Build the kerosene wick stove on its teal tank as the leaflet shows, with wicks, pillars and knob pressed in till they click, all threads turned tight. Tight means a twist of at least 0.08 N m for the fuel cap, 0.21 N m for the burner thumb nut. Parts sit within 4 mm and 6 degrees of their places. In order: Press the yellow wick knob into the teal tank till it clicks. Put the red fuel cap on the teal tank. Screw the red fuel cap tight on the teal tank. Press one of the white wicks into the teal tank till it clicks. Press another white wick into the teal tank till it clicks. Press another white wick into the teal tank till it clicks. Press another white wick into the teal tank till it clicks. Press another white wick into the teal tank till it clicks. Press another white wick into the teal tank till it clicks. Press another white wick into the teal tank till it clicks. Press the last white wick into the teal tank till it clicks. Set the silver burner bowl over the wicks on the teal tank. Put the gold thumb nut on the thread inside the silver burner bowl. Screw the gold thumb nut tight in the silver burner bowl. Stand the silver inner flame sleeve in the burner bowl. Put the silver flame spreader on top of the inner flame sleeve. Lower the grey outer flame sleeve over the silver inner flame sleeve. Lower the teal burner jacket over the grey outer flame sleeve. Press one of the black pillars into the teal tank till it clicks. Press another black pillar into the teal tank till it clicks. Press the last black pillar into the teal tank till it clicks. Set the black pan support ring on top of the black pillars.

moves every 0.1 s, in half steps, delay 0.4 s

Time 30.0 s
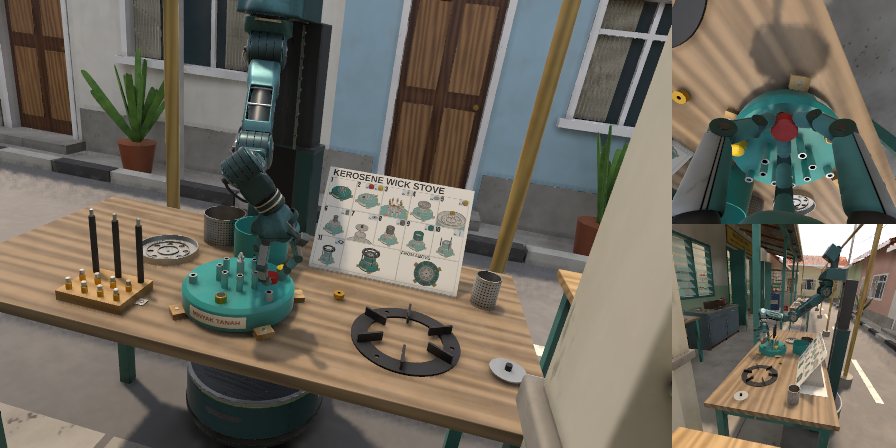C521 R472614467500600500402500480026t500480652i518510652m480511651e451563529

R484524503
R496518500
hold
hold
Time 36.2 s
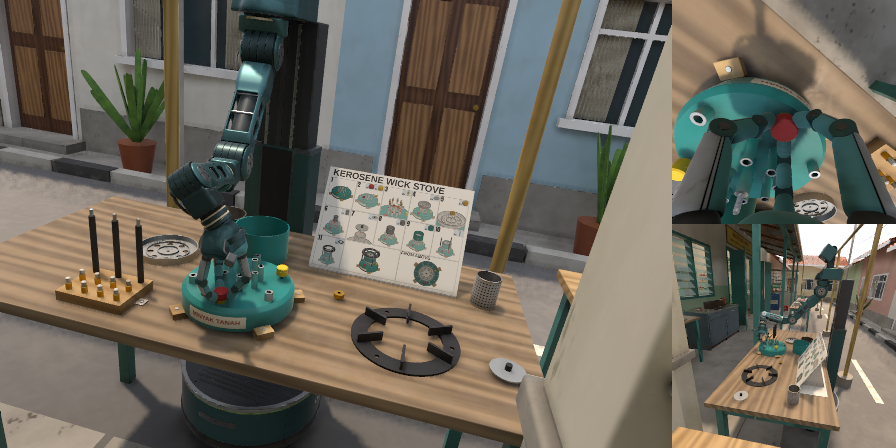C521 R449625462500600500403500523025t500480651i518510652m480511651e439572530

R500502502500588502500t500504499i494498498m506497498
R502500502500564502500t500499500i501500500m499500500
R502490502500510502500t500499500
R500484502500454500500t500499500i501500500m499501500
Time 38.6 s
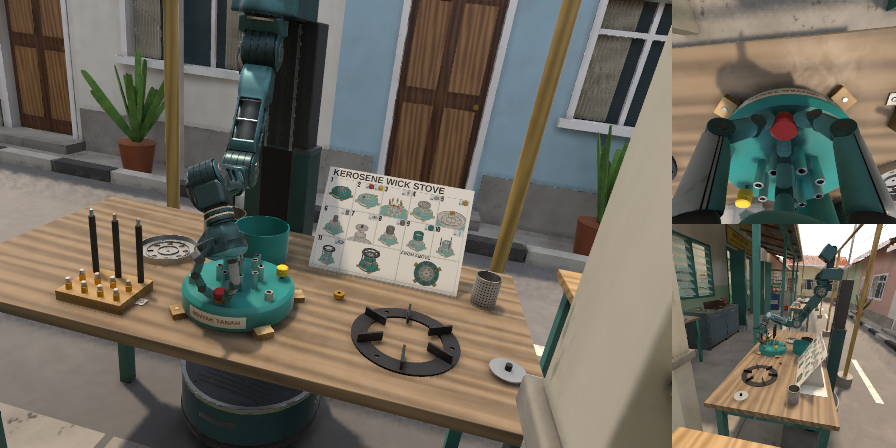C521 R449625463499600501440499580026t500479651i519511652m481511651e442579540

R500486502502414500500t500498500i501501500m498501500
R498494500502398500500t500496500i503501500m497502500
R498500498500392500500t500496500i504502500m497502500
R500508498500392500500t500502501i497498500m502499501
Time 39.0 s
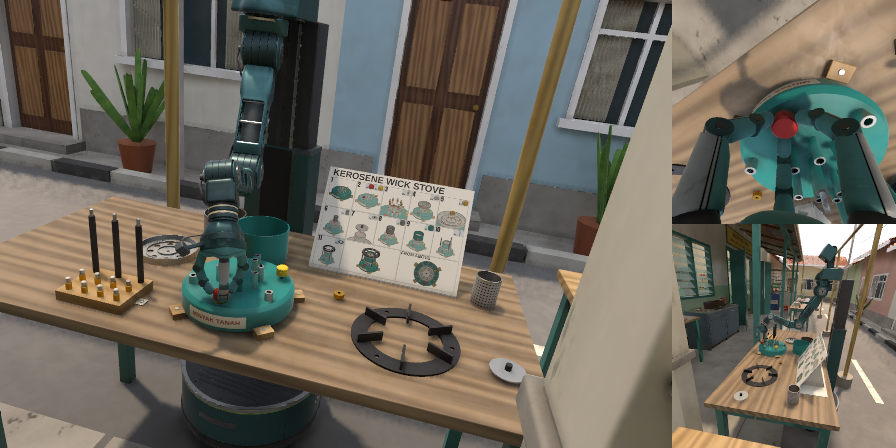C521 R449624463500600500466500594031t500477652i521512653m479512652e445581544

R500512500500390500500t500503501
R500512500500394500500t500504501m503498501
R500508500500404498500t500501499i498499499m502499499
R502504500502430498500t500509496i488493494m512493494
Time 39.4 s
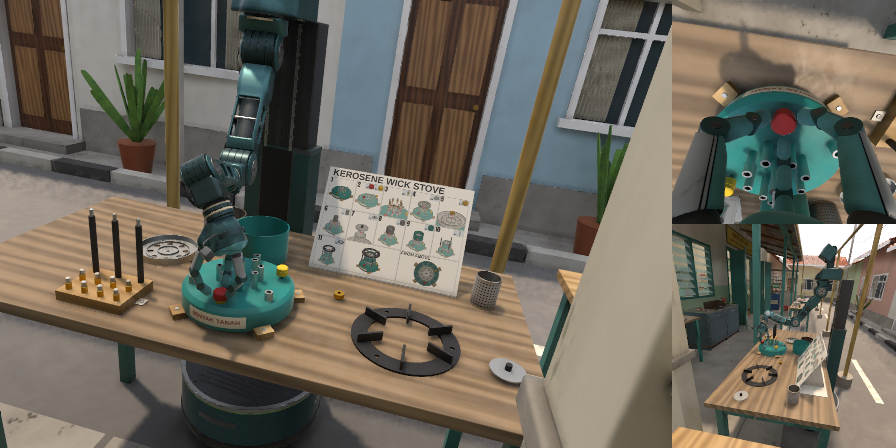C521 R449623463499600500413499550038t500473652i524514652m477514652e441577537

R500500500500488500500t500517492i479488488m521488488
R500500500500546500500t500520490i474485484m526485484
R500498500500586500500t500513494i483490491m518490490
R500498500500602500500m517490491
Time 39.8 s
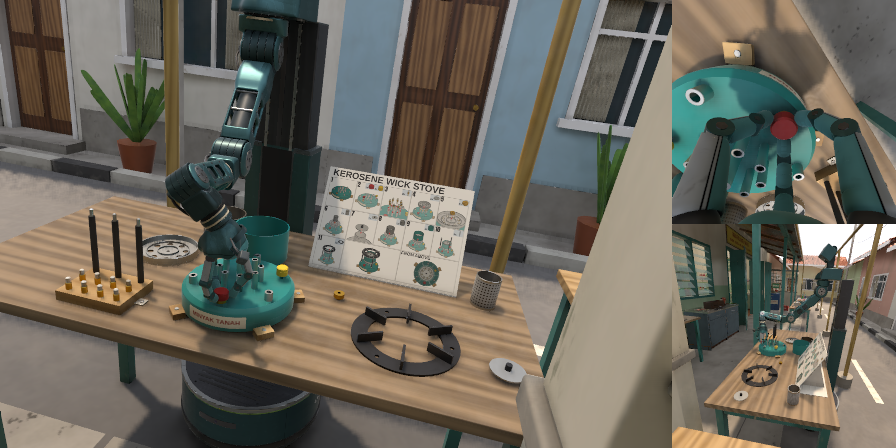C521 R449625463500600499402499482030t500477652i520512652m480512652e439568527

R500498500498608500500t500514494i482490490m519489490
R500498500498610500500t500516492i479488488m521488488
R502498500500610500500t500518491i477487486m524486486
R502498500500606500500t500514494i483490491m518490490
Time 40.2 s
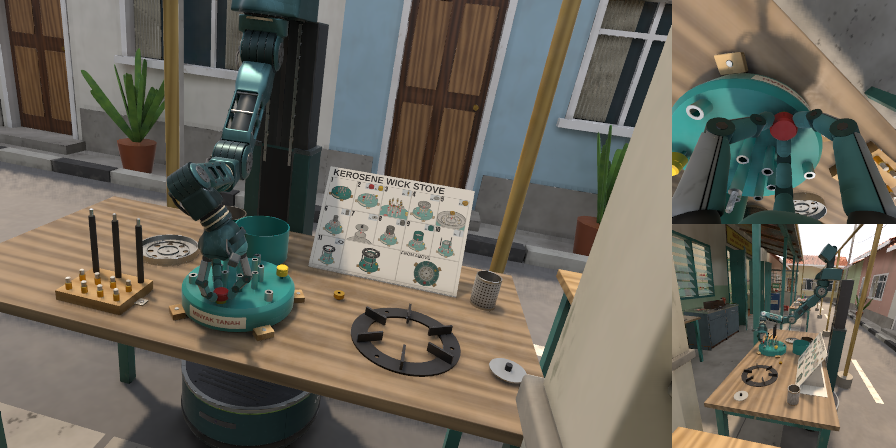C521 R449625463499600500401499516026t500478651i518511651m481511652e439571529

R502498500498594500500t500504499i495497498m505497498
R502496500498570500500t500499500i501500500m499500500
R502490500500512500500t500498500i501501500m499501500
R502484500500456500500t500498500i501501500m499501500
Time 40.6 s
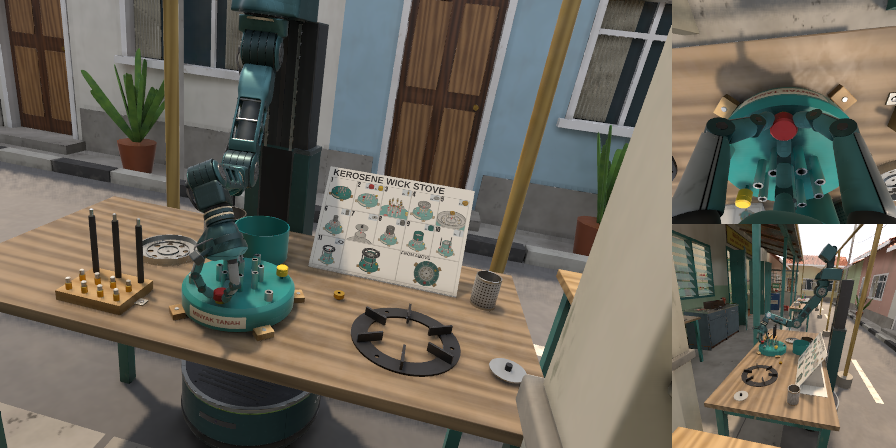C521 R449625463499600501440499580026t500479651i518511651m481511652e442579540

R500486500500414502500t500498500i501500500m498501500
R498492502500398502500t500497500i502501499m497502500
R498502500502392500500t500497500i503502500m497502500
R500508500502392498500t500502501i498499501m503498501
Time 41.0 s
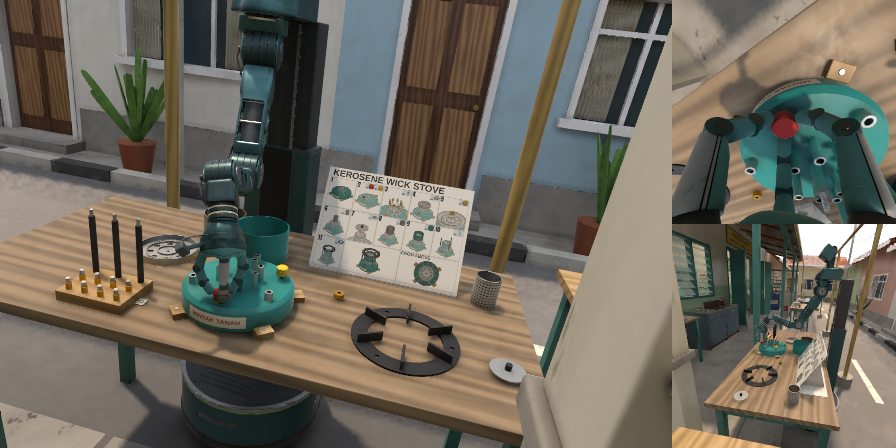C521 R449624463500600500467500594031t500476652i521512652m479512652e445581544

R500512498502390498500
R498514500500394500500t500504500i496498500m504498500
R500508500500404500500t500502499i497498498m503498498
R502502500500430498500t500509496i489493494m512493494
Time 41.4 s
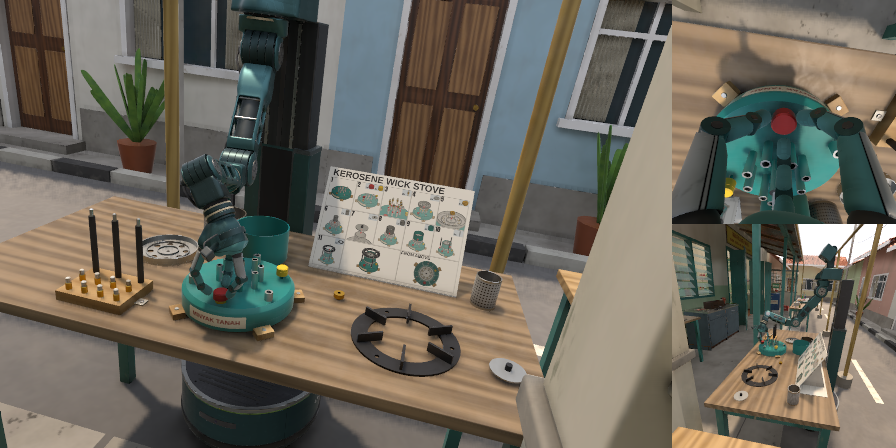C521 R449623463499600500413499550037t500473652i523513652m477513652e441577538

R502498498500488498500t500516492i479488488m520488488
R500498498500546500500t500517492i478487487m522488487
R500498500498586502500t500518491i477487486m523487486
R500498500498602500500t500512494i484490491m517490491
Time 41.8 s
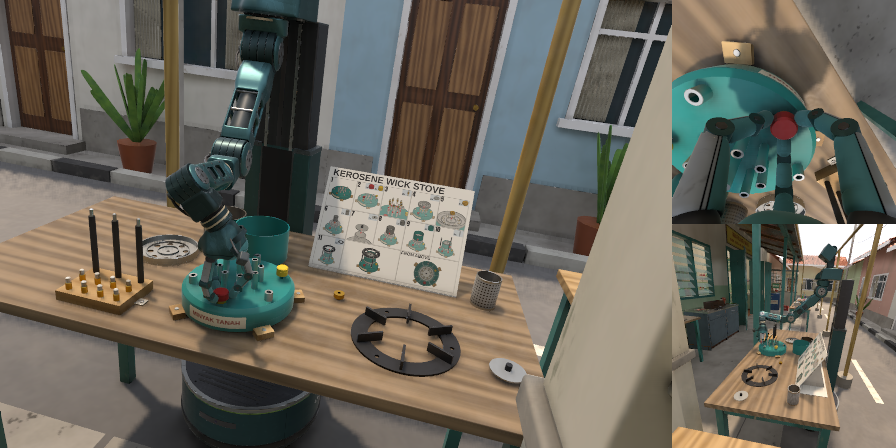C521 R449625463499600500402499482029t500477652i520512652m480511652e439568527

R500496500498608500500t500513494i482490491m518490491
R500496500500610500500t500515493i480488489m520488489
R502498500500610500500t500518491i477487486m523487486
R500498500498606500500t500511496i486492493m514492493
